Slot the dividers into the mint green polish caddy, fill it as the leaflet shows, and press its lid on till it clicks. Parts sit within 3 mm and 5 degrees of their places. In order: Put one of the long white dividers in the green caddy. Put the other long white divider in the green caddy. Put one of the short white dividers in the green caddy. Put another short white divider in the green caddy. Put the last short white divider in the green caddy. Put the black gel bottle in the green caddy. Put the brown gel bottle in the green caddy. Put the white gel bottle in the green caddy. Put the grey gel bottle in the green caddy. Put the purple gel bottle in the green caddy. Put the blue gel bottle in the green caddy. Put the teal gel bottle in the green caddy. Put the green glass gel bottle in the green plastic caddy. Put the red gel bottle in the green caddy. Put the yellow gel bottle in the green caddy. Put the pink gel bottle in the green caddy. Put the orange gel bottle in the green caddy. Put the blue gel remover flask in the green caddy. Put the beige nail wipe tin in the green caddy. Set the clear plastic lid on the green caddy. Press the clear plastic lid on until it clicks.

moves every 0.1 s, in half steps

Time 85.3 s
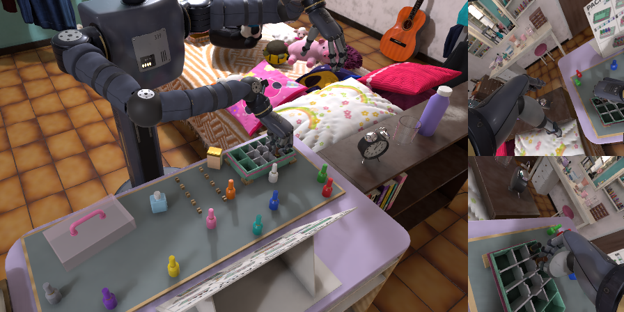C543 R539687462500600493594498467006t515535624i524555625m506556626r490542556l478542551e446630432 L564623488500600500432500573096t515512623i521394624m504394625r487393622l472396602e550619573

R499504501
hold
hold
R500500500t500507498i499497499m500496498
Rt500502500i500499500m500498500
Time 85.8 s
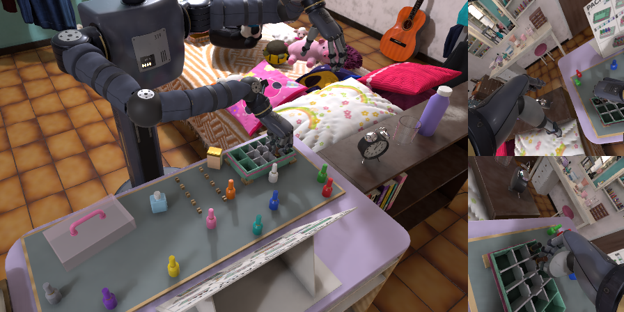C543 R539687463500600493594498467006t515535624i524555625m506557626r490542556l478542551e446630432 L564623488500600500432500573096t515512623i521394624m504394625r487393622l472396602e550619573

R500498500t500499500i500501500m500501500
Rt500498500i500502500m500502500
Rt500497500i500504500m500504500
R500498500t500496500i500505500m500504500
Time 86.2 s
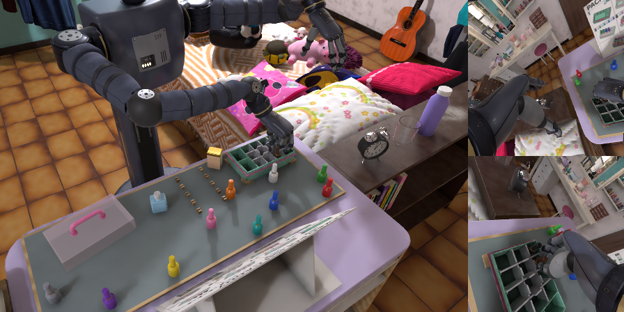C543 R539687463500600493594498467012t515532625i524558625m506560626r490542556l478542551e446630432 L564623488500600500432500573096t515512623i521394624m504394625r487393622l472396602e550619573

R499484501t500493500i500509500m500508500r500499502l500499501
R497466497t500496500r500498506l501498505
R496456480503500500500i499505500r500500505
R492458461506500500500r500499503l500499503
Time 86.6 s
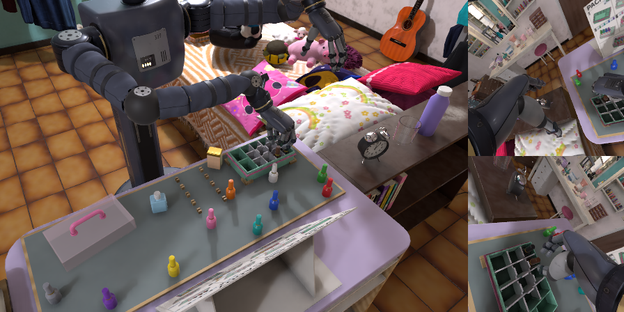C543 R538680460500600494594498467025t515527625i524566625m506567626r490541561l479539556e445628430 L564623488500600500432500573096t515512623i521394624m504394625r487393622l472396602e550619573

R487472437506500500500r500500502l500500502
R485492424507500501500r500500502e458496463
R487506431508500500500r500500502l501500502e466502469
R489512447506500500500r500500502
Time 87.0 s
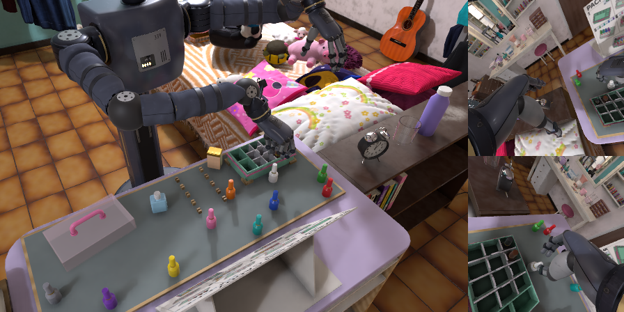C543 R535679446500600499594500467025t515527625i524567625m506567626r490541564l479539558e438626423 L564623488500600500432500573096t515512623i521394624m504394625r487393622l472396602e550619573

R493510472r500500502l500500502
Rr500500502
R500500500l500500501
Rr500499501
hold
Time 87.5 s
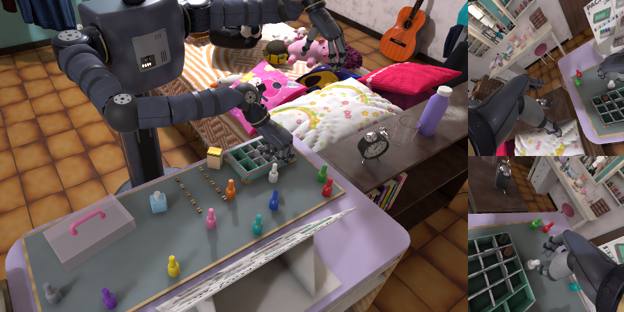C543 R535679443500600500594500467025t515527625i524567625m506567626r490541566l478539559e436627422 L564623488500600500432500573096t515512623i521394624m504394625r487393622l472396602e550619573

hold
R500526500t500506500i500495500m500494500
R500548500
R500546500t500506500i500495500m500494499
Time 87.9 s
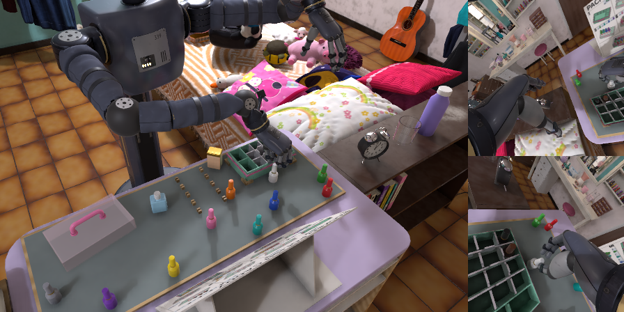C543 R535686443500600500594500467015t515532625i524562625m506562626r490540566l478539559e436630422 L564623488500600500432500573096t515512623i521394624m504394625r487393622l472396602e550619573

R500528500t500506500i500495500m500493499
R500514500t500505500i500495500
Rt500506500i500494500m500495500
Rt500500499i500494500m500501500
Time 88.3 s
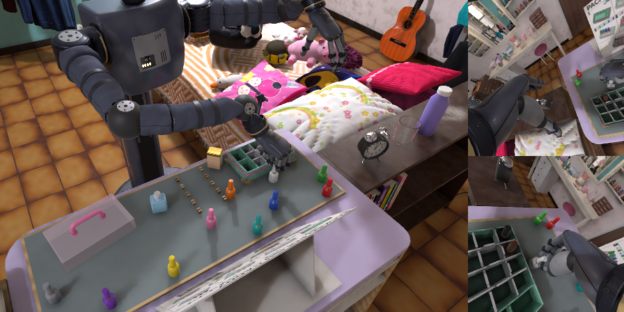C543 R535688443500600500594500467008t515534626i524557626m507557626r490540566l478539559e436633423 L564623488500600500432500573096t515512623i521394624m504394625r487393622l472396602e550619573

Rt500505498i500499499m500498499
Rt501509497i499498498m500496498r500500498l500500499
Rt501510498r500500497l501500497
Rt501509498
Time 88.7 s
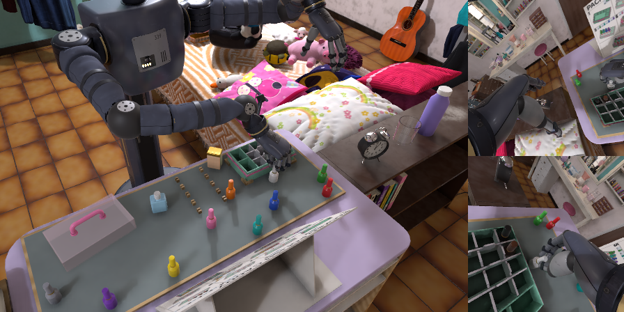C543 R535689443500600500594500467007t515536625i524558625m507557625r490540564l479539558e436633423 L564623488500600500432500573096t515512623i521394624m504394625r487393622l472396602e550619573

R499498501i499497499r500500497
R500486500r500500497l500500498
R499468499
R497444500r500501498l500501498
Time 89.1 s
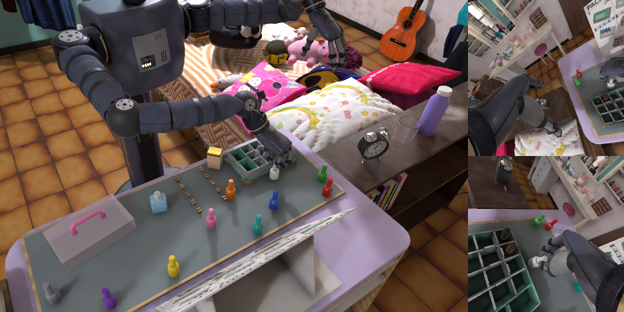C543 R535684443500600500594500467007t515536625i523558625m507558626r490540561l479539555e436631422 L564623488500600500432500573096t515512623i521394624m504394625r487393622l472396602e550619573

R492426506e494458492
R474426523500500497500e482458484
R455442538r500501498l500501499e475466480
R451474539499500499500e478482483
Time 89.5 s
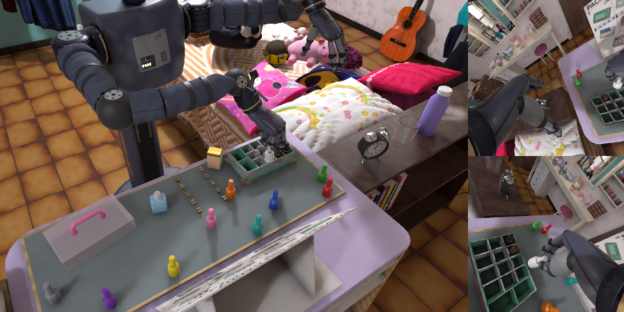C543 R528670449502600499594498467007t515536625i523558625m507558626r490541559l479541554e433623419 L564623488500600500432500573096t515512623i521394624m504394625r487393622l472396602e550619573

R459502533t500509497i500496499m499495498l500500499
R475510518500500500500t500510497m499494498r499501498l500500499
Ri499495499l500500498
Rm500494497l500501498
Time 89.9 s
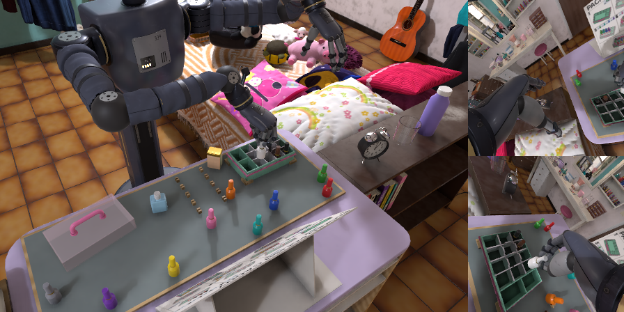C543 R524671452502600499594498467007t515536625i524557626m506557626r490542557l478541552e430623417 L564623488500600500432500573096t515512623i521394624m504394625r487393622l472396602e550619573

Rr500501498
hold
hold
R497508503499500499500t500508498i499496499
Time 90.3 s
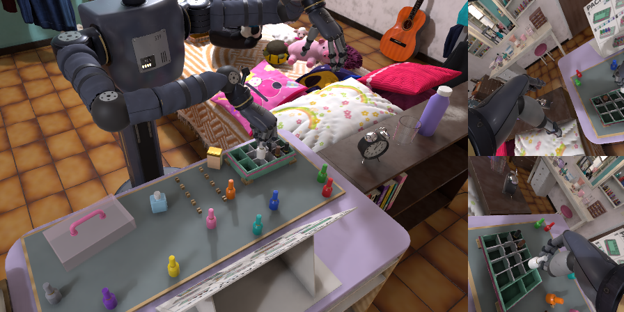C543 R524672452502600499594498467007t515536625i524557626m506557625r490543556l478542551e431623418 L564623488500600500432500573096t515512623i521394624m504394625r487393622l472396602e550619573

R496518504496500496500t500507498i500497499m500496498r500500501
R497532503l501499501
R499544501r500500502
R499552499l501499502
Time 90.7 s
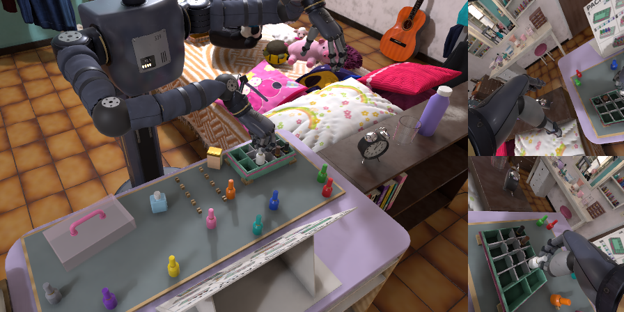C543 R523678453504600497594496467007t515536625i524557626m507558625r490543557l478541552e430627418 L564623488500600500432500573096t515512623i521394624m504394625r487393622l472396602e550619573

R499552499
R500540500e499516501
R499526501
R499512501
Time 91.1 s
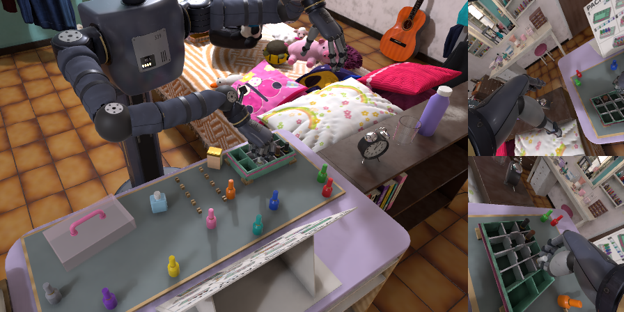C543 R523687453504600497594495467007t515536625i524557626m507558625r490543558l479541553e430631418 L564623488500600500432500573096t515512623i521394624m504394625r487393622l472396602e550619573

hold
Rt501508498i499497499m499495498
Rt501509497m499494498l500500499
Rt501507498m500496498r500500499
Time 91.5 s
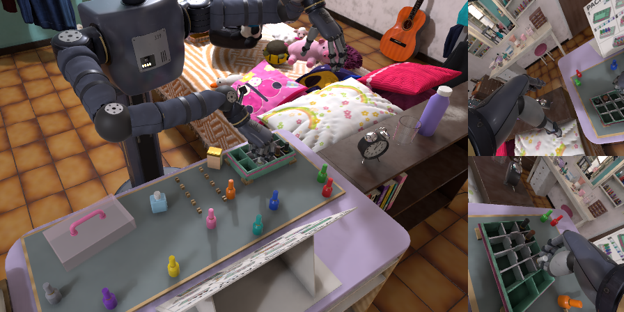C543 R523687453504600497594495467007t515536625i524557626m506558625r490543558l479541553e430632418 L564623488500600500432500573096t515512623i521394624m504394625r487393622l472396602e550619573

R500500500t500502500i500499500m500499500l500501500
Rt500499500i500501500m501501500r500500501l500500501
R500498500t500498500i500502500m500502500r500500501
Rt500497500i500504500m500504500
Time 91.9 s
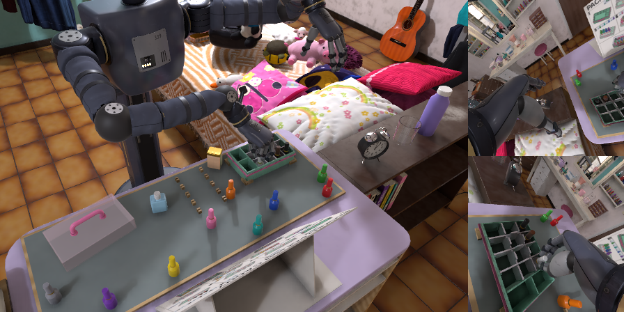C543 R523687453504600497594496467010t515534625i524559626m507559625r490543559l478541553e430631418 L564623488500600500432500573096t515512623i521394624m504394625r487393622l472396602e550619573

Rt500496500i500505500m500505500
R499496501t500493500i500508500m500508500r500500502l500500502
R499478501i500506500m500506500l500500503
R496458496m500502500r500497504l501498505
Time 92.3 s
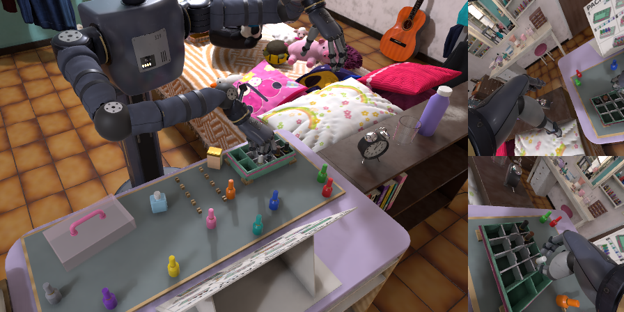C543 R523684453504600497594496467025t515527625i524566626m507567625r490542561l478541556e430631418 L564623488500600500432500573096t515512623i521394624m504394625r487393622l472396602e550619573

R472456475r500498504l501498503
R447468452l501499503
R430482437501500501500i499499500r500500502e421484459
R423492433r500500502e412486461
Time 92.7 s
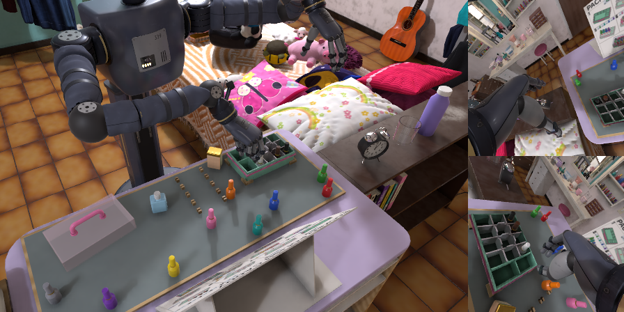C543 R511678442504600497594496467025t515527625i524566626m507566625r490540564l479539559e419627411 L564623488500600500432500573096t515512623i521394624m504394625r487393622l472396602e550619573

R421496432t500501500r500500502e405494465
R421498432e404494472
R423500430
R423500430500500503500
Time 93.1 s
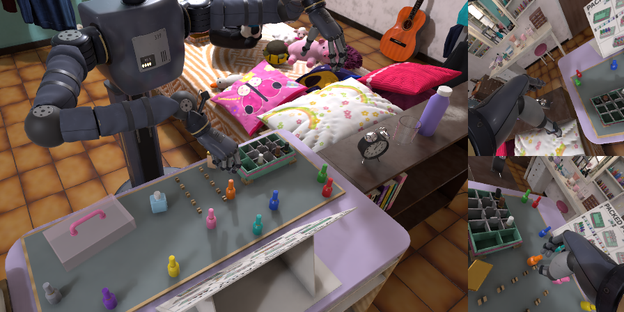C543 R494677427503600498594496467024t515528625i523566626m507566625r490540566l479539559e397625405 L564623488500600500432500573096t515512623i521394624m504394625r487393622l472396602e550619573

R421500432
R423500433501500501500
R423500433e407494505
R423500430e413488510
